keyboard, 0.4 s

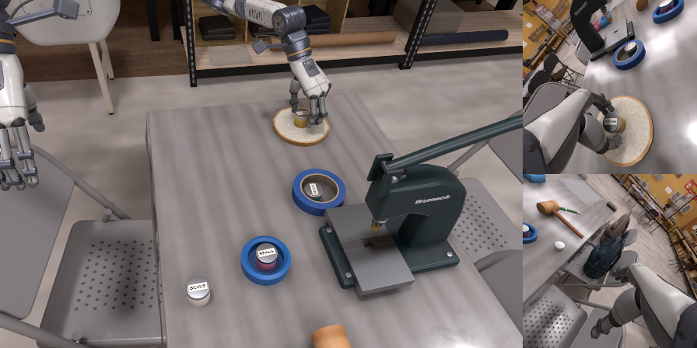R -307 410 408, 0 100 0, 24 0 -97, 96, tips 15 -12 123, 21 106 124, 4 106 125, -13 107 122, -28 104 102. L 143 588 757, 0 100 0, -63 0 77, 47, tips 14 -16 124, 24 -78 125, 6 -78 126, -10 -40 58, -22 -40 54. Camera 628, 5 73 68, 100 -7 0

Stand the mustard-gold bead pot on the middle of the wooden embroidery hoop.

L> r14 x1 thumb 1 -1 0 index 0 1 0 middle 0 1 0 ring 0 0 3 little 1 2 3
